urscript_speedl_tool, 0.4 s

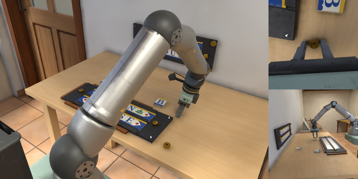R 198 637 833, -23 97 8, 35 0 94, 38. Base. Camera 1512, 0 53 85, 100 0 0

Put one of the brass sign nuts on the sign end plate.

speedl(in_tool([0.005, 0.002, 0.003, -0.01, -0.51, 0.00]), a=5)
rq_move(167)
set_base([0.000, 0.000, 0.000])
